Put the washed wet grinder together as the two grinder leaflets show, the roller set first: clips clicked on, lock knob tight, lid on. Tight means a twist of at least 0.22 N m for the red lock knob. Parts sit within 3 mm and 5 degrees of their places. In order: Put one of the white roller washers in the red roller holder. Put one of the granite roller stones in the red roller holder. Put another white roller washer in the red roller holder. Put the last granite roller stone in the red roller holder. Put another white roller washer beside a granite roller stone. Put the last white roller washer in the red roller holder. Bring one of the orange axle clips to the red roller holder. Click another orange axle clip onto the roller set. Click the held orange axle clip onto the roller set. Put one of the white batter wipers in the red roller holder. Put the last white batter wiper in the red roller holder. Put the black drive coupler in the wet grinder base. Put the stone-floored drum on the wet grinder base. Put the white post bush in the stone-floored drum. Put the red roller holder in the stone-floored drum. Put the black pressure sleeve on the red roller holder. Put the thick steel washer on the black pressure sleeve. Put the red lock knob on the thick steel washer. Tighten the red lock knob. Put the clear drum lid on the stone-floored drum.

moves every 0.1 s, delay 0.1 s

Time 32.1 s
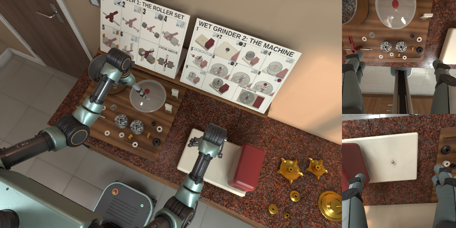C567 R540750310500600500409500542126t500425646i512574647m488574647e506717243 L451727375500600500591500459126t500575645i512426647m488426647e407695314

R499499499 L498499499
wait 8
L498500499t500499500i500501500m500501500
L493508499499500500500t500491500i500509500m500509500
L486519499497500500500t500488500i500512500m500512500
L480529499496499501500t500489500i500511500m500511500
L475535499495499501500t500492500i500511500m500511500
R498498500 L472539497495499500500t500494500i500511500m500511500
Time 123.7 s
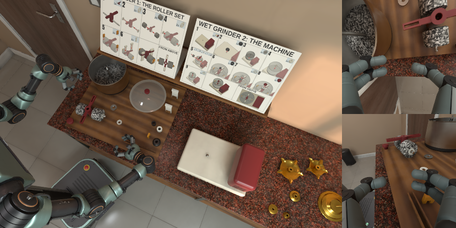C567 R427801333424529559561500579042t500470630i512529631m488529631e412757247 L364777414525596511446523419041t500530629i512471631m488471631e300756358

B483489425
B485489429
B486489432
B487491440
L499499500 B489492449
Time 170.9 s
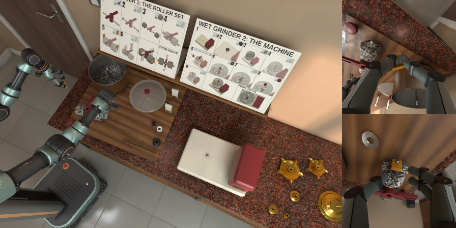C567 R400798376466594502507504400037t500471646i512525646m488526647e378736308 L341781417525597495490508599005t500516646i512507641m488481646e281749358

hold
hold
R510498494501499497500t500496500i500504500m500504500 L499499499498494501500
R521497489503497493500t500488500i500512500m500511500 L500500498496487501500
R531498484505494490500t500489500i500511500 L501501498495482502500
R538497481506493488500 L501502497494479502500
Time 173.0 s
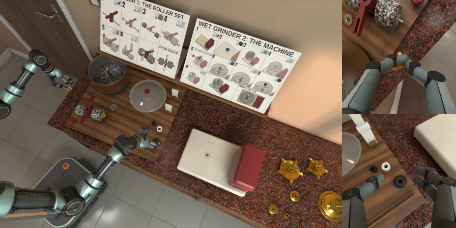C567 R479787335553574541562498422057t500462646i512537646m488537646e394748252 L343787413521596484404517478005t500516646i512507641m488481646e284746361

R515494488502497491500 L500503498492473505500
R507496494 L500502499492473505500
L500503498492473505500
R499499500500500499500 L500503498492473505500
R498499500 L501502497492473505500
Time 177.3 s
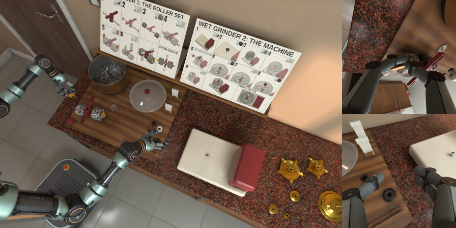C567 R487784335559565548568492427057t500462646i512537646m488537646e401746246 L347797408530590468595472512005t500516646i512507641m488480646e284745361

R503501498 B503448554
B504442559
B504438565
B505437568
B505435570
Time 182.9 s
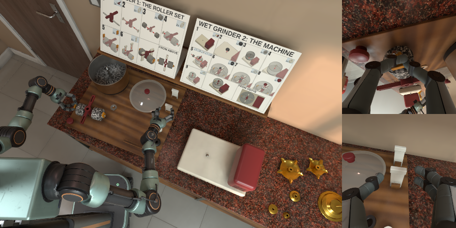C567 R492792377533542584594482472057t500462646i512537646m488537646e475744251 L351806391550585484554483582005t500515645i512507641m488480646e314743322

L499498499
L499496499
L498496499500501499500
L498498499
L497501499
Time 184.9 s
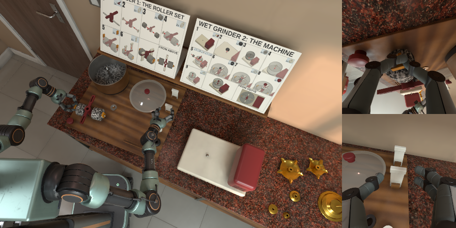C567 R492791377533542584594482472057t500462646i512537646m488537646e474744251 L350809392551584484555482581004t500515645i512507641m488480646e314742324

L498507498
L498507498
hold
L498508498
L498507498
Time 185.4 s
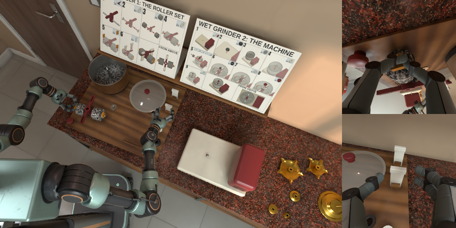C567 R492791377533542584594482472057t500462646i512537646m488537646e474744252 L351809392552584484555482581004t500515645i512507641m488480646e313741324

Lt500480490i500503499m500520494
hold
L499500500t500485493i500502499m500515496
L499502498500500504500t500495498i500500499m500506498
L500505496501499507500t500501501i500499500m500500499
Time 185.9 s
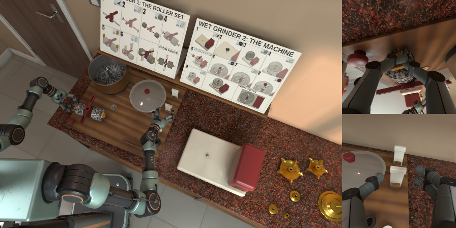C567 R492791377533542584594482472057t500462646i512537646m488537646e474745252 L351809392551585483555483581004t500514645i512507641m488479647e314741325

Lt500503500i500498500m500499499
Lt500503500i500496500m500498500
Lt500504499i500495500m500496500
L499500498t500511500i500477504m500490501
Li500474505m500493500
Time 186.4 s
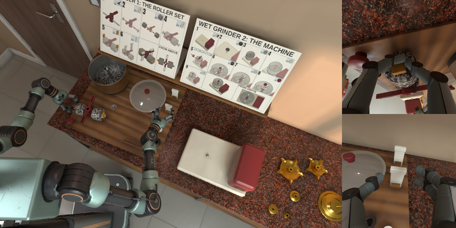C567 R492791377533542584594482472057t500462646i512537646m488537646e475744251 L351811391546587484555485582014t500520645i512502641m488475646e316743323

Lt500505500i500478504m500498500
Lt500502500i500487502m500503500
L500497499m500504500
L499490499
L498482499t500501501i500498501
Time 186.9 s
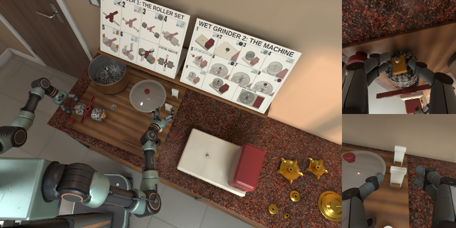C567 R492791377533542584594482472057t500462646i512537646m488537646e475744251 L351810391546587485555485582035t500527645i512476646m488473646e316743322

L496477500
L494477500t500499500
L494481500
L496486500
L497492500
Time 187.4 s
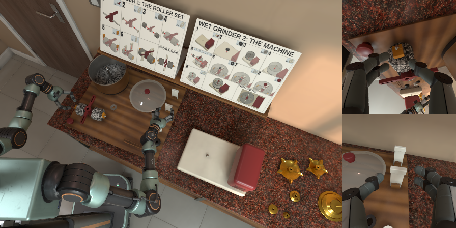C567 R492791377533542584594482472057t500462646i512537646m488537646e475744251 L349799391546587485555485582036t500527645i512474647m488474646e315744321

hold
hold
hold
R502499508
R505500517
R507501521
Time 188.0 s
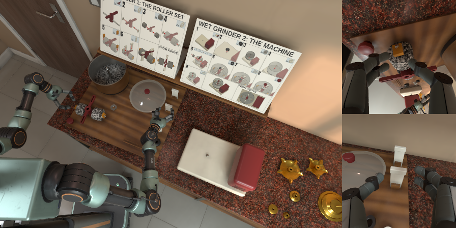C567 R492791379533542584594482472057t500462646i512537646m488537646e474745253 L348798392546587485555485582035t500527645i512474647m488474646e315744321

R507502519
R504505513
R502509505
R500510501
R499510499
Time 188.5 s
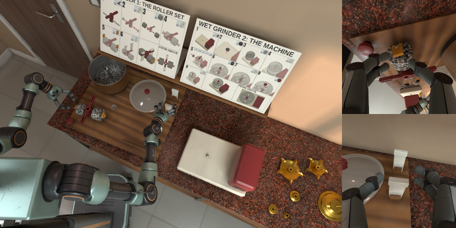C567 R495795388533542584594482472057t500462646i512537646m488537646e470749261 L348798392546587485555485582035t500527645i512474647m488474646e315744321

R499505499
hold
R499499499
hold
Rt500504500i500496500m500496500
Rt500512500i500488500m500488500
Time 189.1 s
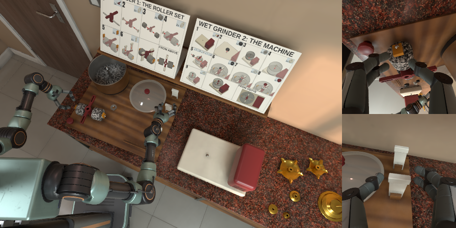C567 R495798388533542584594482472057t500462646i512537646m488537646e468751262 L348798392546587485555485582035t500527645i512474647m488474646e315744321

Rt500512500i500488500m500488500
Rt500512500i500488500m500488500
Rt500505498i500497499m500497499
Rt500514495i500493498m500489497
Rt500522491i500487495m500481493
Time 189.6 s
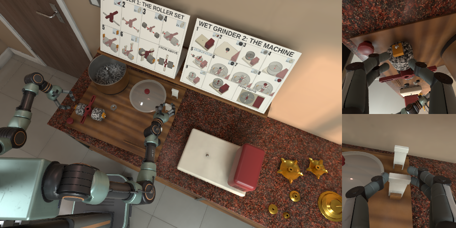C567 R495798388533542584594482472036t500473646i512523646m488529647e468751262 L348798392546587485555485582035t500527645i512474647m488474646e315744321

Rt500522491i500486495m500478493
Rt500522491i500488496m500473491
Rt500520493m500470491
hold
Ri500499500
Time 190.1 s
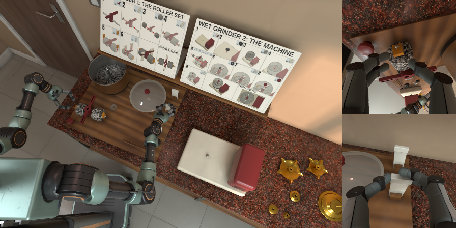C567 R495798388534542584594482472024t500478644i512507641m488531647e468751262 L348798392546587485555485582035t500527645i512474647m488474646e315744321

hold
R500497499
R499490499
R498482499
R492480498500497499500
R484483497500495500500
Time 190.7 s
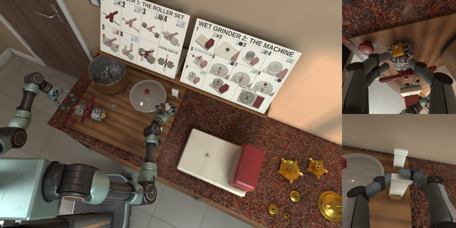C567 R495794388534542584594482472024t500478644i512507641m488532647e470749261 L348798392546587485555485582035t500527645i512474647m488474646e315744321

R472485497500492500500
R462486496500489500500
R456486495500487500500
R452486495500486500500
R451486494500485500500
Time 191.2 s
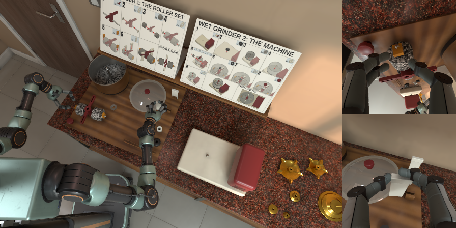C567 R479786386519543588598481488024t500478644i512507641m488532647e471748256 L348798392546587485556485582035t500527645i512474647m488474646e315744321

R451486493500485500500
R451487494500485500500
R451488493500485500500m500469490
R452488493500484500500
R452488492500483500500
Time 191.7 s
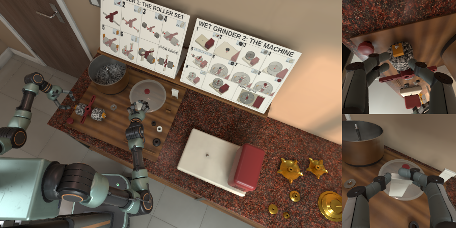C567 R454780383497543590597481512024t500478644i512507641m488532647e465751251 L348798392546587485556485582035t500527645i512474647m488474646e315744321

R452489492500483500500
R451491492500482500500
R451491492500481500500
R451492491500480500500
R451493489500478500500
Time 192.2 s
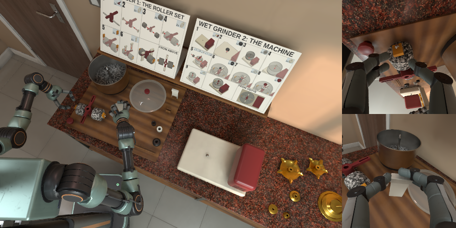C567 R424775379466543584587481545024t500478644i512507641m488532647e454756251 L348798392546587485556485582035t500527645i512474647m488474646e315744321

R452494489500477500500
R453495489500476500500
R453497489499475500500
R453498488499474500500
R454498488500473500500
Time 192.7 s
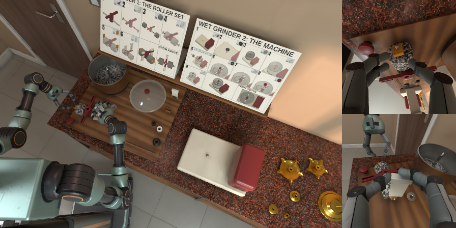C567 R397772372434543562561481577024t500478644i512507641m488532647e439762258 L348798392546587485555485582035t500527645i512474647m488474646e315744321

R461499489500476500500
R467500489500479500500t500518493m500468489
R475500491500484500500
R483499494499489500500
R491499497499494500500
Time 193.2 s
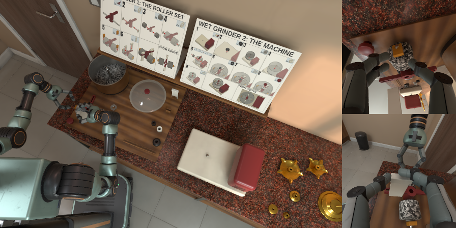C567 R377771366415542532527481594024t500478644i512507641m488532647e424763270 L348798392546587485555485582035t500527645i512474647m488474646e315744321

hold
hold
hold
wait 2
R501500499 L500499499
hold
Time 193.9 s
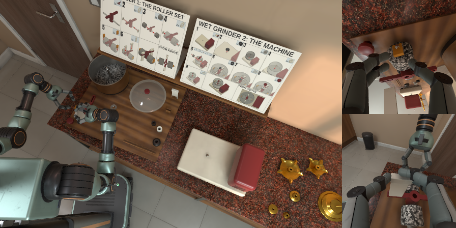C567 R374771365413542525519482596024t500478644i512507641m488532647e422763272 L348798392546587485555485582035t500527645i512474647m488474646e315744321

hold
hold
R499500499
R498501499501501500500
R497502498502502500500
R497502498
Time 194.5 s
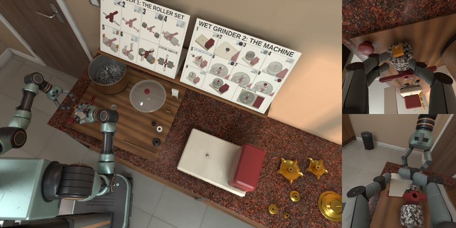C567 R374772365413542527520481596024t500478644i512507641m488532647e422763272 L348798392546587485555485582035t500527645i512474647m488474646e315744321

R497502498501501501500t500518494m500468488
R497502499501501501500
R497502499501502500500
R497502498502502500500
R497502498
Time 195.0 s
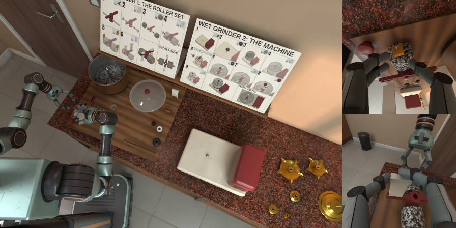C567 R372774365414541530523479595024t500477645i512507641m488530647e420763269 L348798392546587485555485582035t500527645i512474647m488474646e315744321

R497503498501501500500
R497504499501501500500
R498504499
R500504499
R500504499
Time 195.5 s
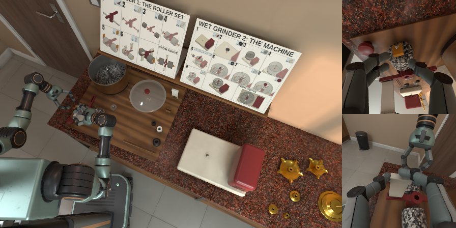C567 R371776365414540532525477594024t500477645i512507641m488530647e418763267 L348798392546587485555485582035t500527645i512474647m488474646e315744321

R500504499
R500504499
R500504499
R500504499
R500503499
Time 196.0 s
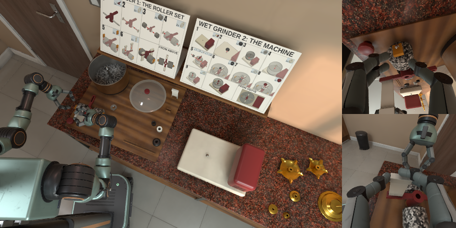C567 R371779365414540532525477594024t500477645i512507641m488530647e418763267 L348798392546587485555485582035t500527645i512474647m488474646e315744321

hold
hold
hold
R500509499
R500518499
R501522499
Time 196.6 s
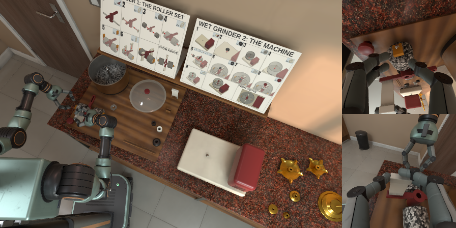C567 R371781365414540532525477594024t500477645i512507641m488530647e418763267 L348798392546587485555485582035t500527645i512474647m488474646e315744321

R501523499
R500522499
R500520499
R500516499
R500511499
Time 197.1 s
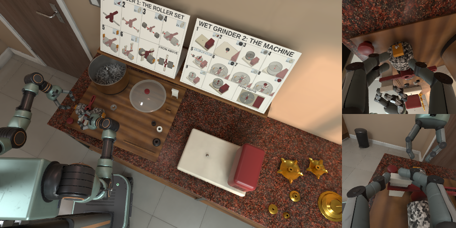C567 R371794365414540532525477594025t500477645i512507641m488530647e419763267 L348798392546587485555485582035t500527645i512474647m488474646e315744321

R500505499
hold
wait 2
Rt500515495m500477493
Rt500505499m500492498
Rt500499500i500501500m500501500
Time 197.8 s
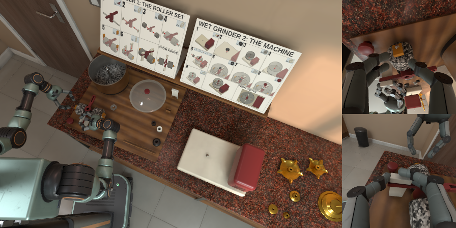C567 R371797365414540532525477594025t500477645i512507641m488531647e420763267 L348798392546587485555485582035t500527645i512474647m488474646e315744321

Rt500498500i500502500m500502500
Rt500497500i500504501m500502500
Rt500496500i500505501m500503500
Rt500491500i500519504m500508500
Rt500492500i500521504m500506500
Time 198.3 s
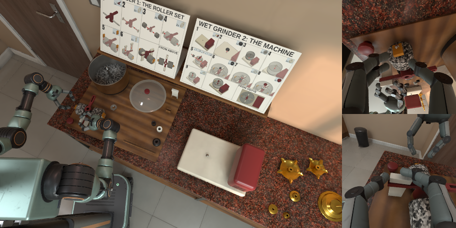C567 R371797365414540532525477594034t500472645i512511642m488535647e420763267 L348798392546587485555485582035t500527645i512474647m488474646e315744321

Ri500518504m500502500
Ri500510502m500497500
R501498499i500506501m500496500
R506493497t500499500
R512488494m500498500
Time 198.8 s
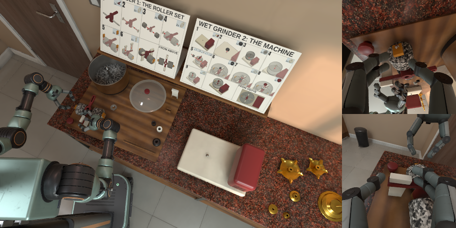C567 R371796365414540532525477594052t500465645i512533646m488536647e420763267 L348798392546587485555485582035t500527645i512474647m488474646e315744321

R514483493
R514481493
R512483494
R508487496
R504492498
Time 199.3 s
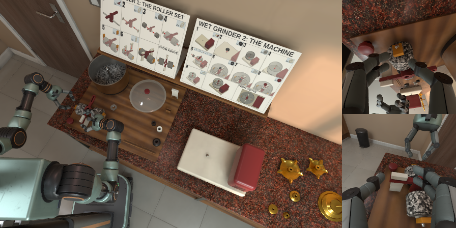C567 R378788362414540532525477594053t500465645i512534646m488535647e427763263 L348798392546587485555485582035t500527645i512474647m488474646e315744321

hold
hold
R510500504499504498500t500497500i500503500m500502500
R521501509497508496500
R531501512496511494500t500498500
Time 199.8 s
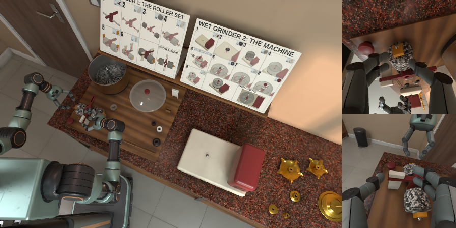C567 R382787363416542535528478593055t500463645i512535646m488536647e429763263 L348798392546587485555485582035t500527645i512474647m488474646e315744321

R538501515496514493500
R542502517496516492500
R545502518495517492500
R546501518495518493500
R546502517496518494500
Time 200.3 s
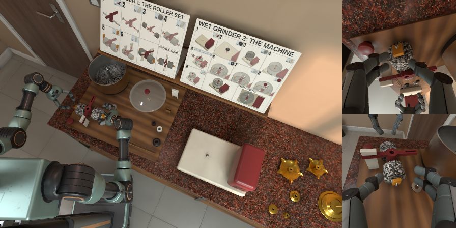C567 R405789373435557551550481584057t500462645i512537646m488537647e443761263 L348798392546587485555485582035t500527645i512474647m488474646e315744321

R546502517496518494500
R545502516496518495500
R547501516496519496500
R546501515497519497500
R546501515498519497500
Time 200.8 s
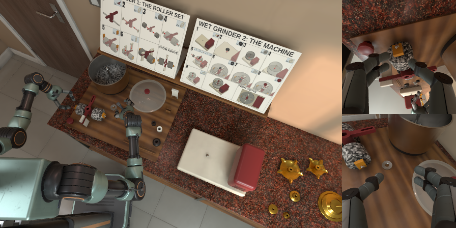C567 R431790383461566564575481564057t500462645i512537646m488537647e457757266 L348798392546587485555485582035t500527645i512474647m488474646e315744321

R546501514498519498500
R548501514499520499500
R548501514500520499500
R548500513500520499500
R546500512501519500500
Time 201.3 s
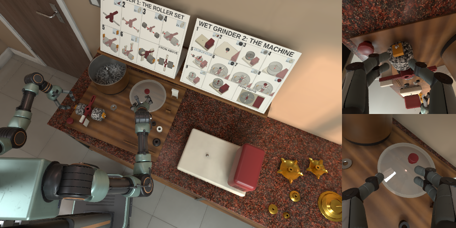C567 R459792392488568572592481533057t500462645i512537646m488537647e466752270 L348798392546587485555485582035t500527645i512474647m488474646e315744321

R547499512502520500500
R548499512502520501500
R548499511503520501500
R545499510504519500500
R541498509504517500500
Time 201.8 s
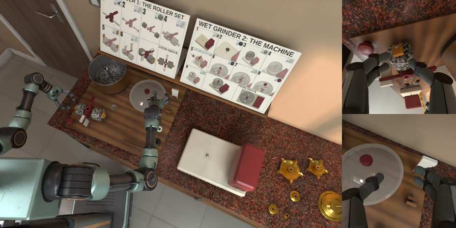C567 R486792399514565574598482497057t500462645i512537646m488537647e470749276 L348798392546587485555485582035t500527645i512474647m488474646e315744321

R535497507503514501500
R526498504503510500500
R517498503502507500500
R509498501501504500500
hold
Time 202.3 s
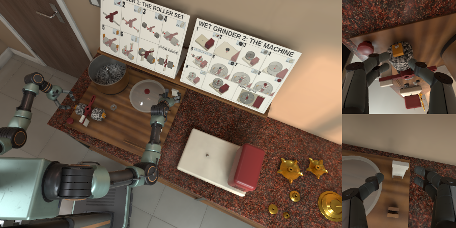C567 R502791403528562573596485476057t500462645i512537646m488537647e471747282 L348798392546587485555485582035t500527645i512474647m488474646e315744321

hold
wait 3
R498498499
R497497499
hold
hold
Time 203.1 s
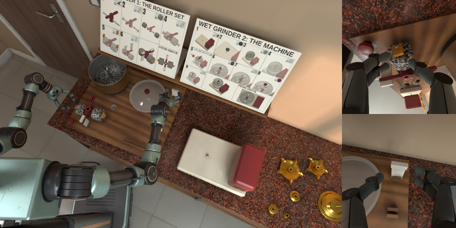C567 R502791403529562573596484476057t500462645i512537646m488537647e471747282 L348798392546587485555485582035t500527645i512474647m488474646e315744321

hold
R503500508501501500500
R507500517
R508500521
R507501520
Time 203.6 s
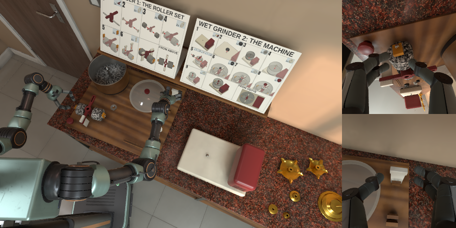C567 R504792408529562573596484475057t500462645i512537646m488537647e469747286 L348798392546587485555485582035t500527645i512474647m488474646e315744321

R505504514
R502508506
R500510501
R499510499
R499506499
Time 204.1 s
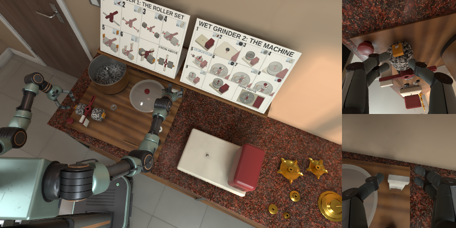C567 R506796414529562573596484475057t500462645i512537646m488537647e466746295 L348798392546587485555485582035t500527645i512474647m488474646e315744321

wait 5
R500498499
hold
hold
hold
Rt500508500i500492500m500492500
Rt500512500i500488500m500488500
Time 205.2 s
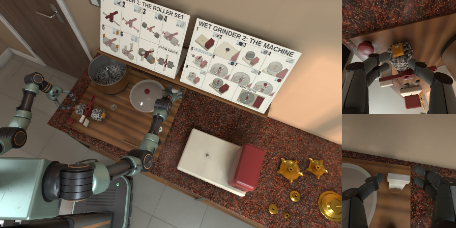C567 R506798414529562573596484475057t500462645i512537646m488537647e465746296 L348798392546587485555485582035t500527645i512474647m488474646e315744321

Rt500512500i500488500m500488500
Rt500505500i500496500m500496500
Rt500506498i500497499m500494498
Rt500516495i500491497m500486496
Rt500524490i500484494m500479493
